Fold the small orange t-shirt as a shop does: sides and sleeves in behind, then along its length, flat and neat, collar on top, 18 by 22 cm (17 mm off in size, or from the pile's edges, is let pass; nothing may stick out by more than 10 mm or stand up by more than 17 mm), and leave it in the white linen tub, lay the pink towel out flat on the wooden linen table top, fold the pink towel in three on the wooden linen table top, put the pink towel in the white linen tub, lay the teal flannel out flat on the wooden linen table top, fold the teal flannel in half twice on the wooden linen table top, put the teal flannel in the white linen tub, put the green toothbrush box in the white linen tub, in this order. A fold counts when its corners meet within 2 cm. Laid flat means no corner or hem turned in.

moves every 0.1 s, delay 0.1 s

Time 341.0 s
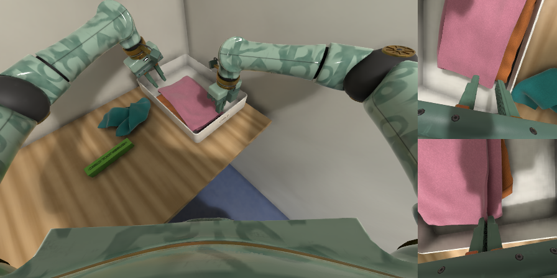C560 R511606346488599498572510569003e579539309 L453593371521597513430524433030e411546299

hold
hold
hold
R500499500
R500499500501500499500
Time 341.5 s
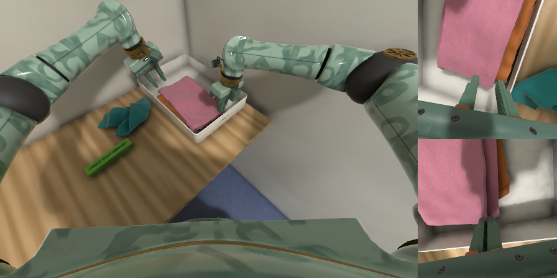C560 R512606346486599496572513569003e579540309 L453593371521597513430524433030e411546299

R502500501504500496500
R503501502506500493500
R504502503507500493500
R505503503506500493500
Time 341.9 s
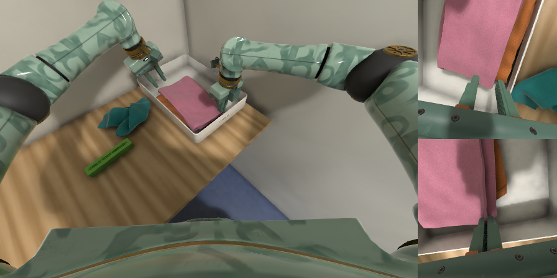C560 R512606347491600501572505569003e578539310 L453593371521597513430524433030e411546299

R504503502504500495500
R502501502503500498511
R503500502
R505500503500500500510
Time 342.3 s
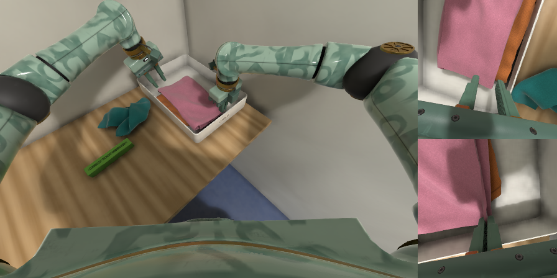C560 R514608348498600508572496569011e577538310 L453593371521597513430524433030e411546299

R504499503500500499500
R503497503502500498500
R502493502504500496500
R501488501505500494500
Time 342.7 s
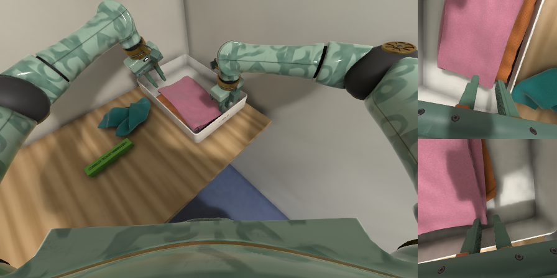C560 R515607350500600510572494569021e578537310 L453593371521597513430524433030e411546299

R498482500506500495500
R495479500505500497503
R496486500503500499500
hold
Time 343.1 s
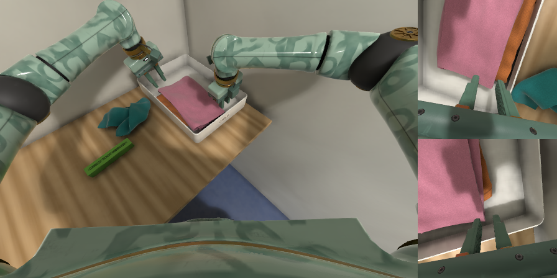C560 R515601351506598517571484568024e576532311 L453593371521597513430524433030e411546299

hold
hold
R500499499
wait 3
R496500496
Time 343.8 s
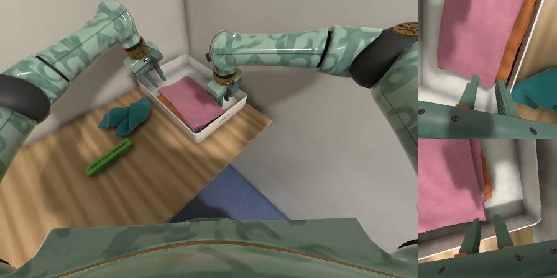C560 R514600350506598518571483568024e576531311 L453593371521597513430524433030e411546299

R491500493501500499500
R488500490
R486500489501500499500
R484500488501500499500
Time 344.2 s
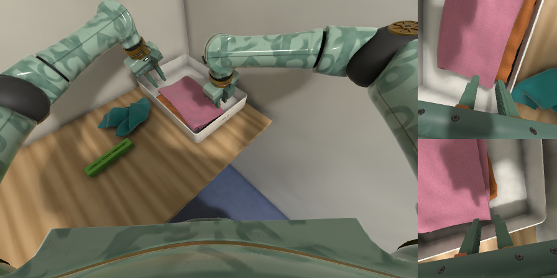C560 R511600348507598519571482568024e573531311 L453593371521597513430524433030e411546299

R483501486501500498500
R482504485501500499500
R482506485
R483509486
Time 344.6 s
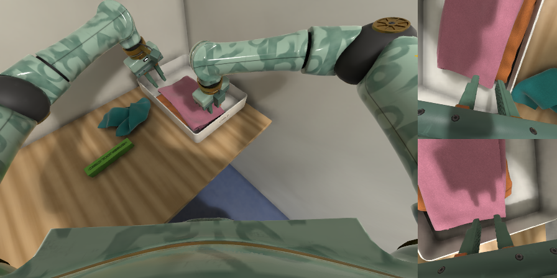C560 R504601342509597521571479568024e567530312 L453593371521597513430524433030e411546299

R485512487500500500500
R489513490
R493511493
R496510495
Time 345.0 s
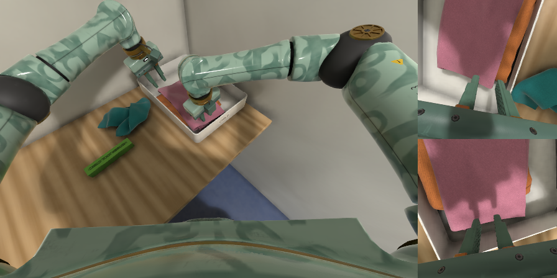C560 R498606337509597521571479567024e562533312 L453593371521597513430524433030e411546299

R498509497
R499507499
R499505499
R498503497
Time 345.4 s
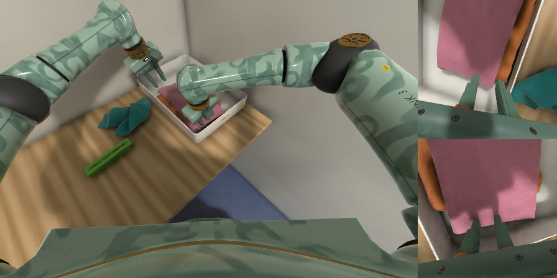C560 R496610336509597521571479567024e560535312 L453593371521597513430524433030e411546299

R497502496
R496501495
R496500495
R496500495
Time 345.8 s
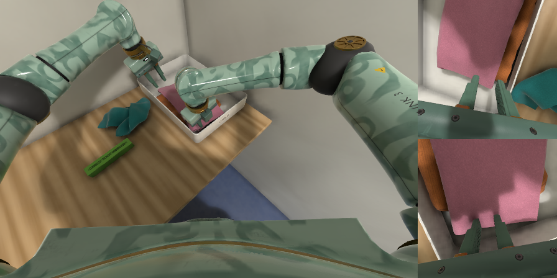C560 R495611335509597521571479568024e559536311 L453593371521597513430524433030e411546299

R496499496
R496497496
R497493497
R498487498
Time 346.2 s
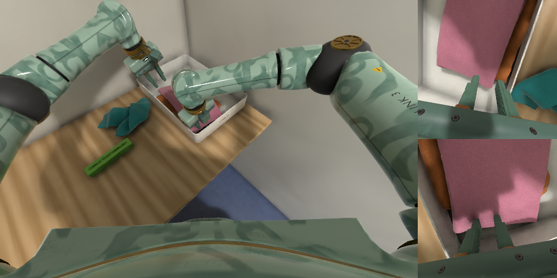C560 R493610333509597521571479567024e558536311 L453593371521597513430524433030e411546299

R500481499
R501477500
R502477501
R502485501
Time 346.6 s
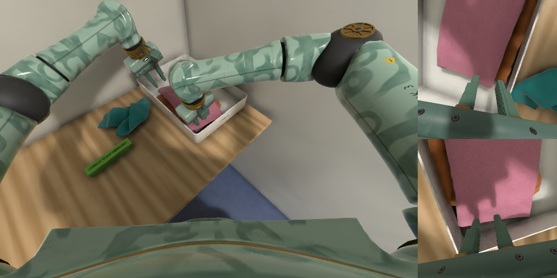C560 R493603333509597521571479568024e558531312 L453593371521597513430524433030e411546299

R501494500
hold
hold
R500496500 L502496496501500500500
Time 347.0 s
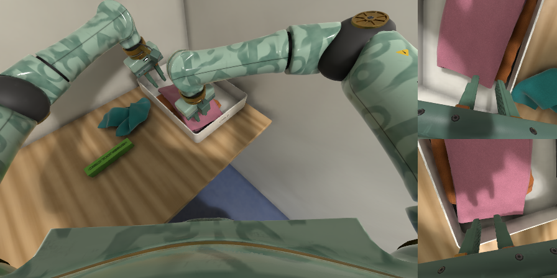C560 R494599333509597521571479568024e559528312 L453593371521597513430524433030e411546299

R499491500500500500509 L503493493501500501506
R498486499 L504490489502500502500
R498483498 L506488487503500502500
R499481498 L506487486503500502500
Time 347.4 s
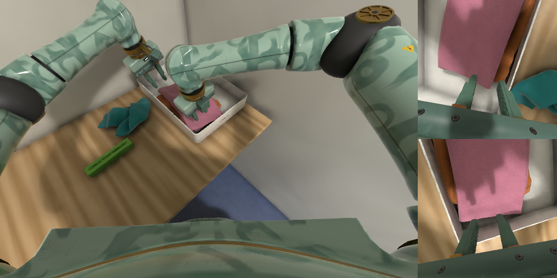C560 R493596333509597521571479568033e559526312 L454590369519597515429524433036e408545298

R499482499500500500509 L506487486502500502506
R499485500 L505489488501500502500
R499489499 L504492491501500502500
L502496495
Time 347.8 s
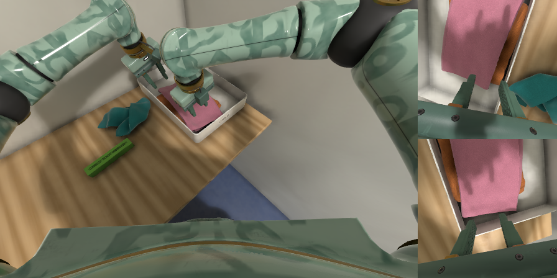C560 R493589333509597521571479568042e559521311 L457585363516597519429525434042e404543296

R500498499
hold
hold
hold
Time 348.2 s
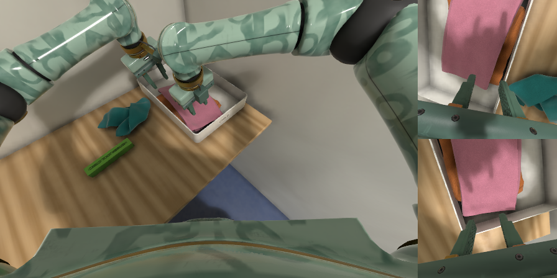C560 R492588333509597521571479568042e558520311 L457584362515597519429524434042e404543296

B500499505
B501498516
B502497527
B502495538
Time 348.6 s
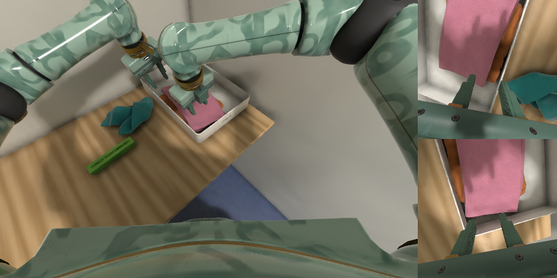C560 R492588333509597521571479568042e559520311 L457584362515597519429524434042e404543297

B503494548
B504493557
B504491565
B504491571
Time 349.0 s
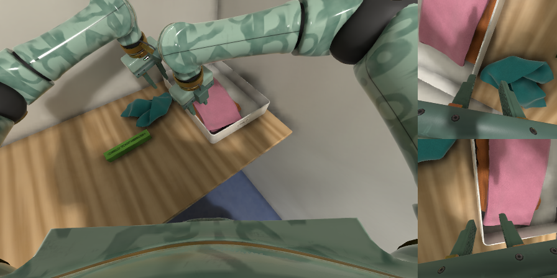C560 R492588333509597521571479568042e560520310 L457584362515597519429524434042e405543298

B505491576
B505490578
B505489579
B505490578
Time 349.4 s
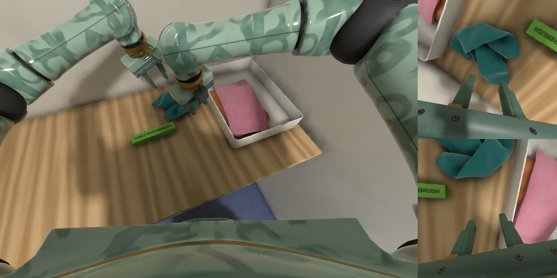C560 R493588333509597521571479568042e561520309 L457585362515597519429524434042e406543299

B505491576
B505491572
B504491566
B504492558
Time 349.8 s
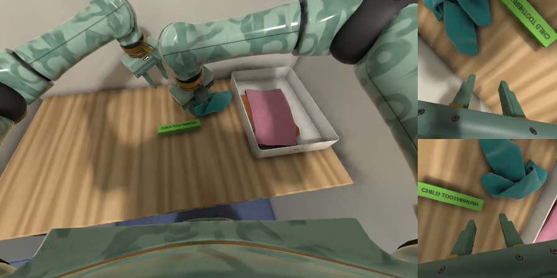C560 R493588333509597521571479568042e561520309 L457585362515597519429524434042e406543298

B503494549
B502495539
B502496528
B501498517
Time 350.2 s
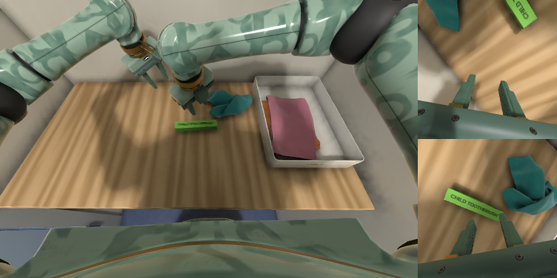C560 R493588333509597521571479568042e560520310 L457585362515597519429524434042e405543297

hold
hold
hold
hold
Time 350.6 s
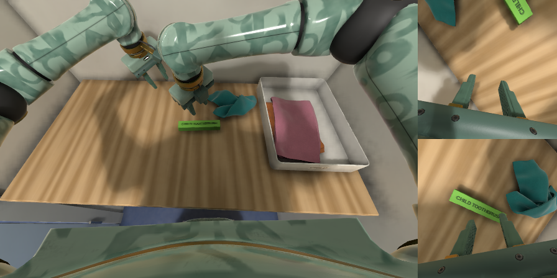C560 R492588333509597521571479568042e558520311 L457584362515597519429524434042e404543296

R503502502500503501500
R506504505500506502500
R508506507501508503500
R509508508501509503500
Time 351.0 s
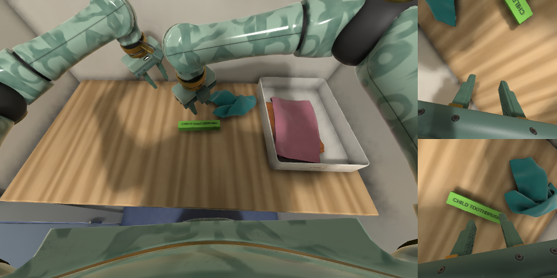C560 R494589334508598520575481563042e560521311 L457584362515597519429524434042e404543296

R511510510501511504500
R513511512501513505500
R515513513500515505500
R517514515500516506500
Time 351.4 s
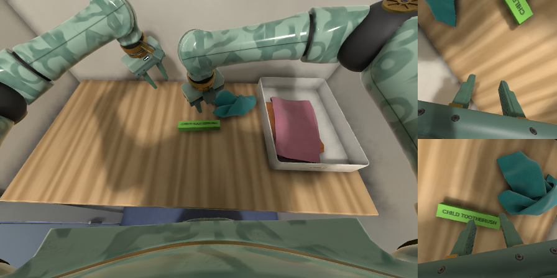C560 R499594339506598520586485549042e564524312 L457584362515597519429524434042e404543296

R517514516501517506500
R517514515501517506500
R515513514501516505500
R514512513501514505500
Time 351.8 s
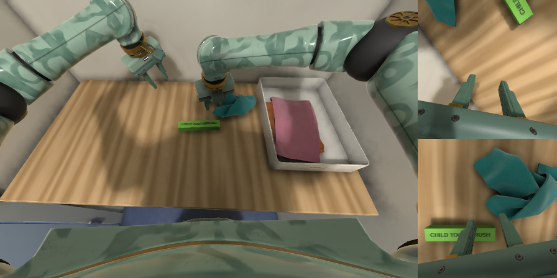C560 R506600346502598519596493525042e571528311 L457584362515597519429524434042e404543296

R512510511501512504500
R510508509501510504497
R508507507501508503497
R507505506501506502500
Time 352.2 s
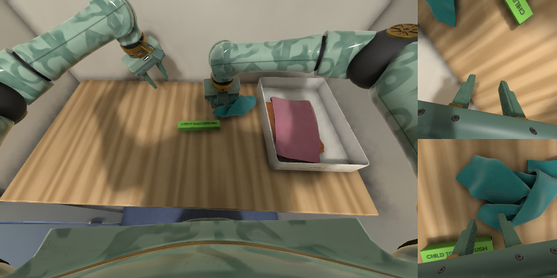C560 R511605351500598520600499508039e575532311 L457584362515597519429524434042e404543296

R504503504501504501500
hold
R500499499500500500500
hold
hold
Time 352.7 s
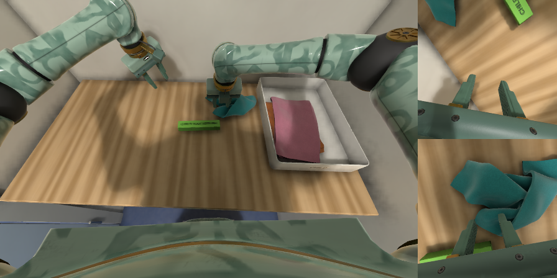C560 R512606352499598521600500503039e576533311 L457584362515597519429524434042e404543296

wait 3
R499499499
hold
hold
R500499500
hold
hold
R500502499
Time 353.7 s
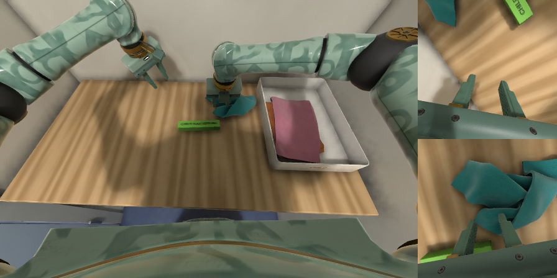C560 R512605352499598521600500503039e576533311 L457584362515597519429524434042e404543296

R500504499
R500507499
R500509499
R500511499
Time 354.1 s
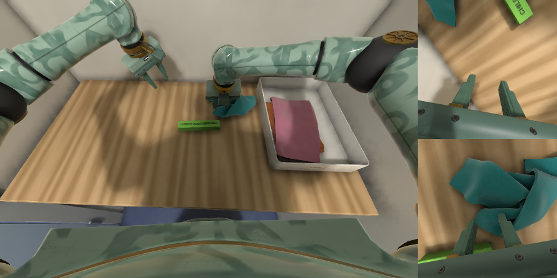C560 R512608352499598521600500503039e576534311 L457584362515597519429524434042e404543296

R500512499
R500511499
R500510499
R500507499
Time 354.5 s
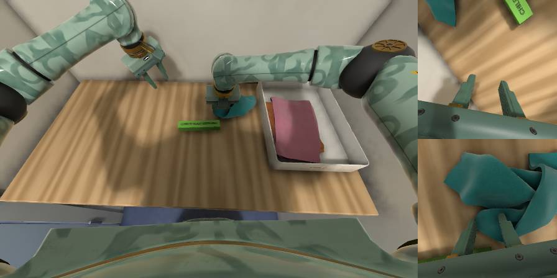C560 R512613352499598521600500503039e575537310 L457584362515597519429524434042e404543296

R500506499
hold
hold
hold
R500503499499500498495
